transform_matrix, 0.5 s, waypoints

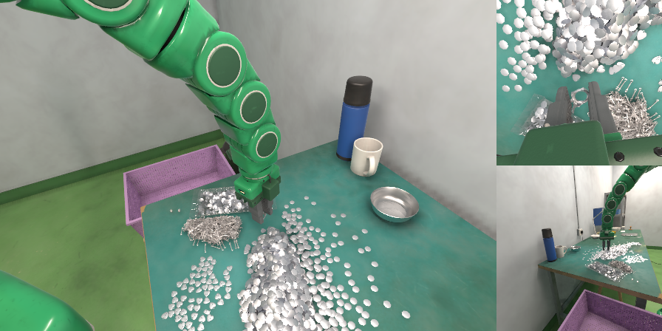R 396 508 86, 2 2 -100, -35 -94 -3, 23. Camera 565 121 549, -35 72 -60, 92 37 -10
matrix: 0.935 -0.353 0.019 0.396 -0.353 -0.935 0.024 0.508 0.009 -0.030 -1.000 0.086; gripper: 0.023

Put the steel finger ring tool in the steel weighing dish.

matrix: 0.931 -0.348 0.111 0.555 -0.360 -0.925 0.122 0.602 0.060 -0.154 -0.986 0.095; gripper: 0.000
